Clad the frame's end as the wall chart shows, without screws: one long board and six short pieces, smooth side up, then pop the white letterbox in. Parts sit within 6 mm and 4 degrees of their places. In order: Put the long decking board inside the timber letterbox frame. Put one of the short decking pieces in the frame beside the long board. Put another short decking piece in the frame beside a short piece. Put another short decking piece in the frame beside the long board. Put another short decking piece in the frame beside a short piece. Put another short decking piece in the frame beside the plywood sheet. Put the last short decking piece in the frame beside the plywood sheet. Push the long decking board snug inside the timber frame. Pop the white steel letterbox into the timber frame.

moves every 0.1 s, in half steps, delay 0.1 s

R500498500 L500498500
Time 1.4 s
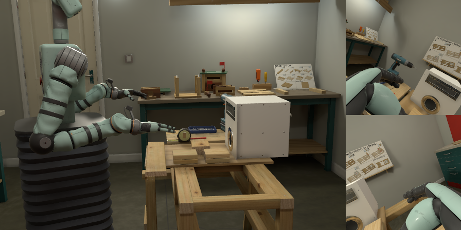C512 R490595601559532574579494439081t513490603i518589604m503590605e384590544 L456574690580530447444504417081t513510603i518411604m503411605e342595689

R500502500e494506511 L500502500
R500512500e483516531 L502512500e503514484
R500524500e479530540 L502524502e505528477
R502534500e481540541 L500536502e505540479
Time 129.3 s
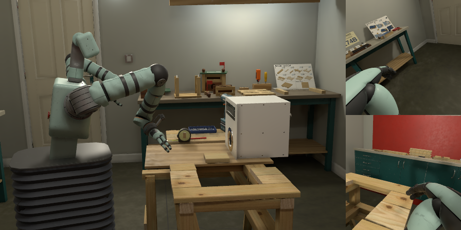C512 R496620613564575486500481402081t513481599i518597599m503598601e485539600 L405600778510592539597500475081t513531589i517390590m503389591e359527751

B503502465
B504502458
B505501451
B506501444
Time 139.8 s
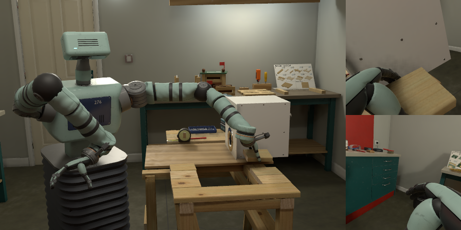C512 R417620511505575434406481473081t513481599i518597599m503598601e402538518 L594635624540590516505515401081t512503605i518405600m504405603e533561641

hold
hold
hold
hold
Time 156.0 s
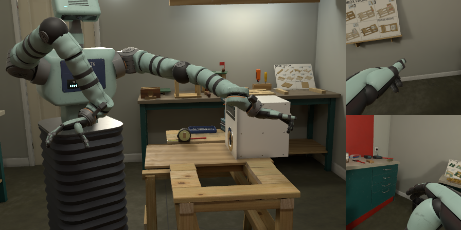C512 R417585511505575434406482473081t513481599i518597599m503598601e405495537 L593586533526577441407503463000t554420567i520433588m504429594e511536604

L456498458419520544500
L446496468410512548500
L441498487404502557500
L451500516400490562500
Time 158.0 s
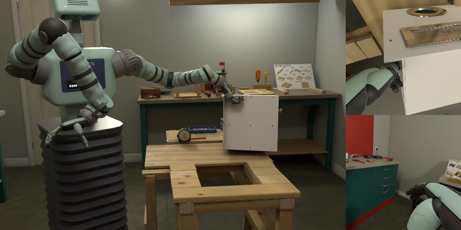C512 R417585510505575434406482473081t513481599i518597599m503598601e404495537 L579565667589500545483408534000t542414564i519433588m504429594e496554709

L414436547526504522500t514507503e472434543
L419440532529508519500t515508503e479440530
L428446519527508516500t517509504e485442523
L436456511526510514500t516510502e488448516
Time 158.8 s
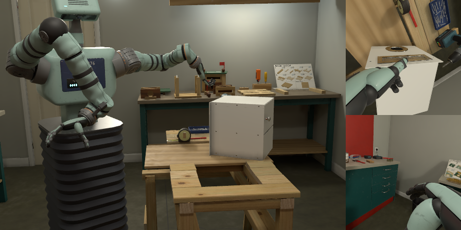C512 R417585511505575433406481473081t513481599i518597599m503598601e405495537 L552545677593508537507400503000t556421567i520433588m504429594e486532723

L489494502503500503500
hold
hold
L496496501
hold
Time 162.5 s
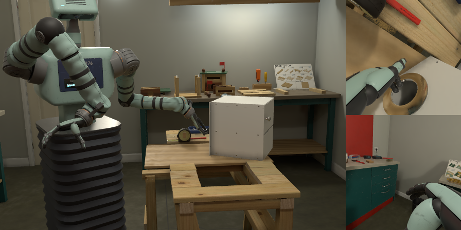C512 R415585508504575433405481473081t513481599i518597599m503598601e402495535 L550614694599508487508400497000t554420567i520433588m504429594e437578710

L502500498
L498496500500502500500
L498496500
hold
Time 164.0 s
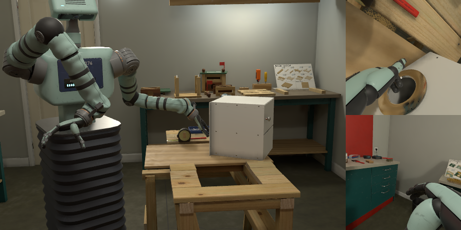C512 R414585508504575433405482473081t513481599i518597599m503598601e402495535 L555615692599508486508400497000t554420567i520433588m504429594e444577711

L535498481e537512488
L532496483502498500500e537510490
L528492484e533508489
L523490487e526504491
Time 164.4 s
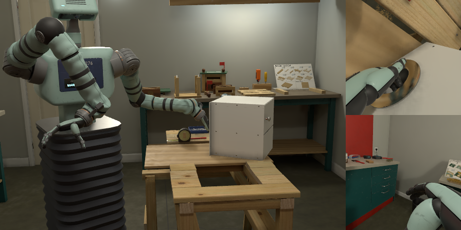C512 R414585508504575433405481473081t513481599i518597599m503598601e402495535 L563615688599508486508400496000t554420567i520433588m504429594e452579709

L514484493e517500498
L502482498
L498486500
hold
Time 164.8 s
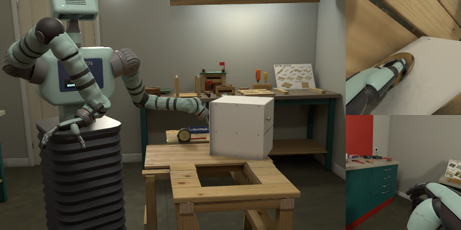C512 R414585508504575433405481473081t513481599i518597599m503598601e402495535 L567613686599509487508400496000t554420567i520433588m504429594e456579708

hold
hold
Li499511494
hold
Li500510494
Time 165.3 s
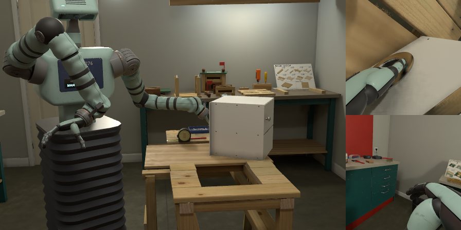C512 R414585508504575433405481473081t513481599i518597599m503598601e402495534 L567613686599509487508400496000t554420567i519435587m504429594e456579709

Li500508492
Li500507492
Li500501499m500506496
Lt499499500i500502498m500507495
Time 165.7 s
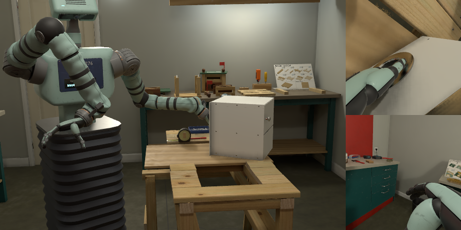C512 R414585508504575433405481473081t513481599i518597599m503598601e402495534 L567613686599509487508400496000t555420567i519446579m504429594e456579708

Li500503497m500508495
Lt498499500i500504496m500508496
Lt498499500m500507496
Li500504496m500507495
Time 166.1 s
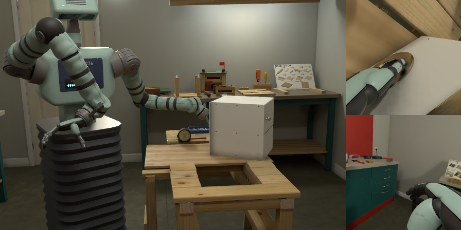C512 R414585508504575433405481473081t513481599i518597599m503598601e402495534 L567613686599508487508400496000t554419567i519446578m504438588e456579708

Lt498499500
Li500505495m500506495
Lm500506494
Li500505494m500506494
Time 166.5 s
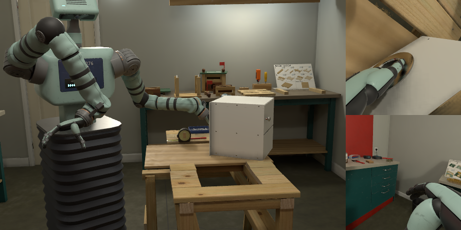C512 R415585508504574433405481473081t513481599i518597599m503598601e402495534 L567613686599508486508400496000t552418567i519446577m504445582e456579708

L494478499501500504500m500505494
L494458501504498509500m500504495
L491442502507496514500t499500500m500504495
L489430504510496519500i499504495m500504495e531460527
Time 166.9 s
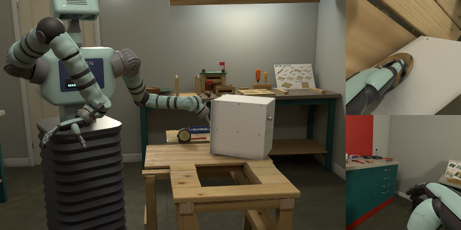C512 R415585508504575433405481473081t513481599i518597599m503598601e402495534 L567611686599511487510401495000t552418567i520447575m504448577e457577710

L487420503510498521500t498499500m501504495e539452527
L487420503510498521500t497499499m501504495e543446526
L489428502512496521500i499504495m501503495e548444523
L492434500512494519500m501503495e551442519
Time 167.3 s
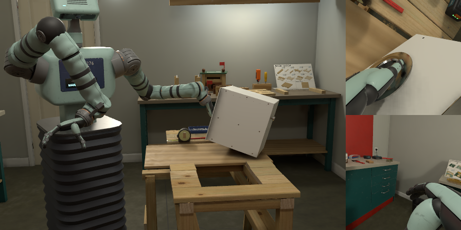C512 R415585508504574433405481473081t513481599i518597599m503598601e402495534 L566597686596525490524404488000t550418566i519448574m503449574e464568715

L494440499510494519500i500504495m500503495
L496442499510494519500t501501501m500503495
L496444499510494519500t503502501m500503495
L498454500510494519500t504503502m500502495
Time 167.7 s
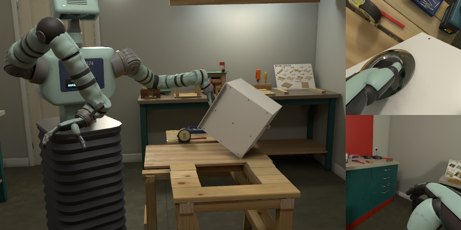C512 R415585508504575433405481473081t513481599i518597599m503598601e402495534 L566586686593538498537409481000t550417565i518450573m504450569e473556719

L500460500510494519500m500502495
L500464500511494517500i500503495m500502495
L500466500511494517500t499500502i500503495m500502495
L496466501511494517500
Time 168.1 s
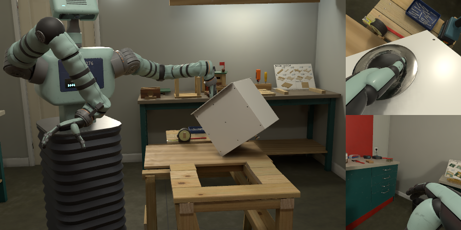C512 R415585508504575433405481473081t513481599i518597599m503598601e402495534 L567579686587550506549417475000t556420565i519451573m504450568e483543719

L492462500509494514500
L490458498507494514500
L491454496507494514500e533468481
L493454494508496512500e529484478
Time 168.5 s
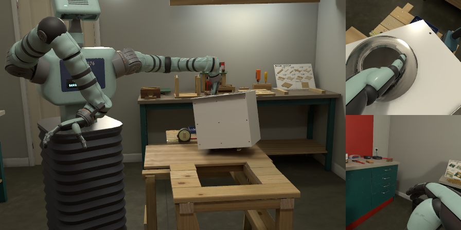C512 R415585509504574433406481473081t513481599i518597599m503598601e402495534 L568575687578560514561427469000t561419560i523447580m504447572e491532716

L497462493508498512500e525484481
L497466495507498514500
L494468499509498516500
L492470500509498516500
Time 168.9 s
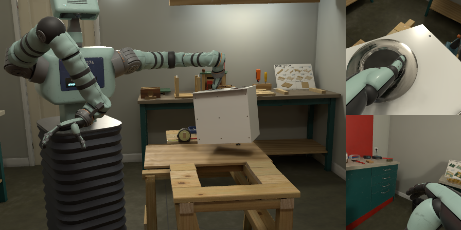C512 R415585508504575433405481473081t513481599i518597599m503598601e402495534 L568570687571567522570438465000t558419563i522450578m504450570e497526711

L488468497509500516500
L489472495509500516500e524486473
L492478492509502516500
L496484489509506516500
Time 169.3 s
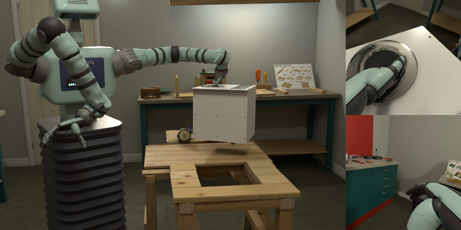C512 R415585509504574433405481473081t513481599i518597599m503598601e402495534 L568568687561574528578451460000t558419563i521451577m504451569e501520706

L500484480509512514500
L501484467506516511500
L499482469503514507500m500501493
hold
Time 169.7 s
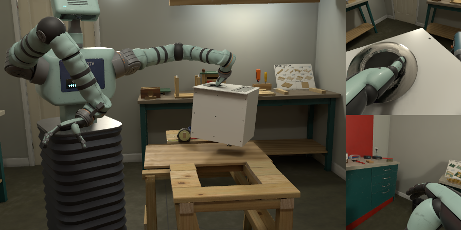C512 R415585508504574433406481473081t513481599i518597599m503598601e402495534 L570569683556578530579463451000t556419564i521451576m504452569e506516700

L489480495498502502500i498503492
Lm500501494
Li499503492m500501494
L495482487500506502500
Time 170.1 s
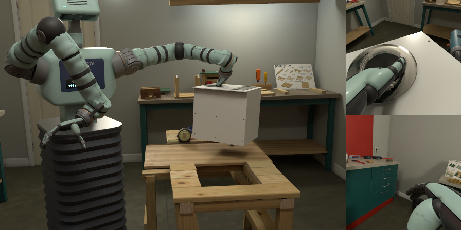C512 R415585508504575433405481473081t513481599i518597599m503598601e402495534 L570569681556578528577464448000t555419565i519453575m504453567e507515699

L502482464499518504500
L508480446500524502500
L509480439498528502500
L507480440496528501500
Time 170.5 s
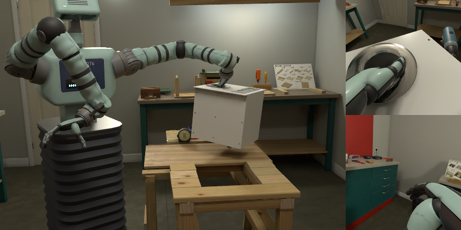C512 R415585509504574433406481473081t513481599i518597599m503598601e402495534 L573569675558578523571465439000t555419564i518452575m504452568e509513695

L506480442496528501500
L506480444498528502500e511442441
L506478446498528502500e508424426
L503480441498528502500e506440428
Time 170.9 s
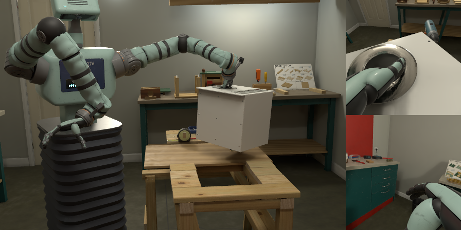C512 R415585508504575433405481473081t513481599i518597599m503598601e402495534 L577569662561578511557465426000t554419565i518453574m504453567e512504685

L503476437498528502500e503464439
L495482431497528503500e506478446
L489480428498526502500e506488454
L482480431498526502500
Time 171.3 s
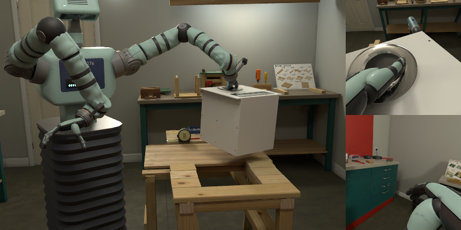C512 R415585508504575433406481473081t513481599i518597599m503598601e402495534 L580570647562578498541466415000t555418565i518453574m504453567e513494670

L476482433497524503500
L471482436497520503500
L467482437498518502500
L462484439500516502500
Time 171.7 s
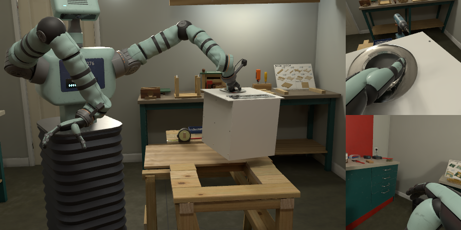C512 R415585508504575433405481473081t513481599i518597599m503598601e402495534 L577570632561579487525466409000t554419565i518453574m504453567e513491662

L460484440499514504500
L459484442499512504500
L457486444500512502500
L455486443500512502500
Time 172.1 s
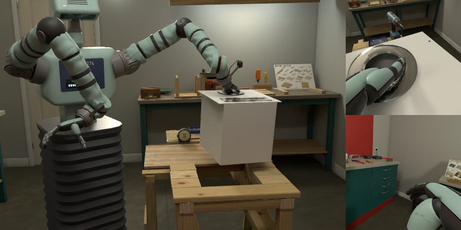C512 R415585508504575434405481473081t513481599i518597599m503598601e402495534 L571571617559579481515466407000t554418565i518453574m504453567e512489653

L455486445499512504500e501506467
L457484444499512504500e504512472
L457484446498512502500e500508463
L460484450498512502500e497504467
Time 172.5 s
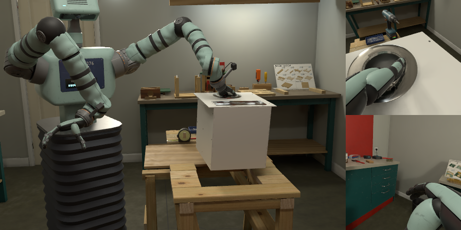C512 R415585508504575434405481473081t513481599i518597599m503598601e402495534 L564572604557579476507467406000t554418565i518453574m504453567e511489645

L465484462499510504500e503512478
L476482478499506504500e506514489
L485482495e503506495
Lm500501494
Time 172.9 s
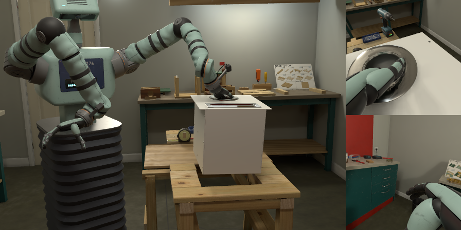C512 R415585508504575434405481473081t513481599i518597599m503598601e402495534 L558573594555579472500466406000t554418565i518453574m504453567e511490640

hold
hold
hold
L489480504499500504500
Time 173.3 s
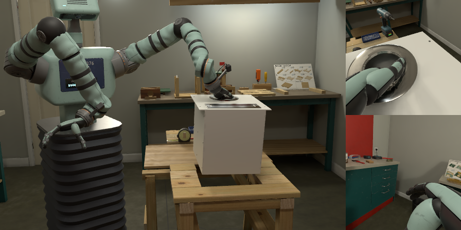C512 R415585508504575433406481473081t513481599i518597599m503598601e402495535 L558573594555579472500466406000t554419565i518453574m504453567e511490640

hold
L491482504501500504500
L491482504
hold
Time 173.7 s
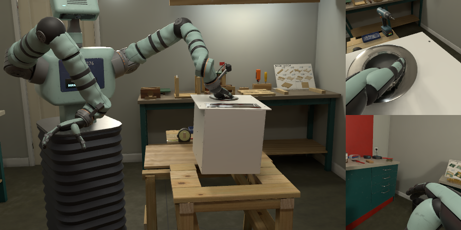C512 R415585508504575434405481473081t513481599i518597599m503598601e402495534 L558572594554579472501466406000t554418565i518453574m504453567e511490641

hold
R494502501
R494506501e507510504 L489480502e499504506
R493510503e509512506 Le500508510
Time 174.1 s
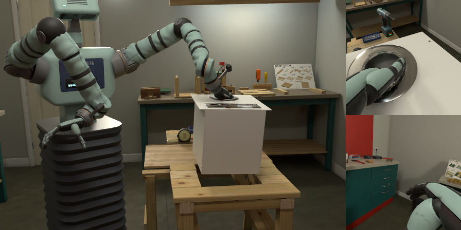C512 R415586508504575433405481473081t513481599i518597599m503598601e402495534 L558572594554579472501466406000t554418565i518453574m504453567e511490640

R491514502e507518504 L489480504e499510512
R494516501e508520502 Le499510512
R494522501e508526502 Le501516513
R494524501e508528500 L491480504e501518515
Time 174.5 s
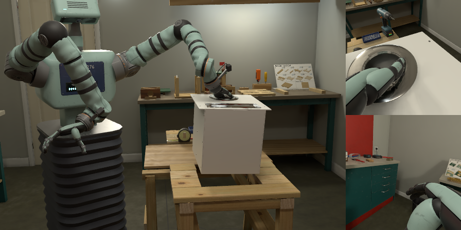C512 R415590508504575434406481473081t513481599i518597599m503598601e404498535 L558572594554579472501466406000t554418565i518453574m504453567e511493642

R494528501e509532498 Le501520515
R494530501e509534498 Le501522515
R493532503e509536498 L491480502e501526515
R493536503e509538496 Le501530515
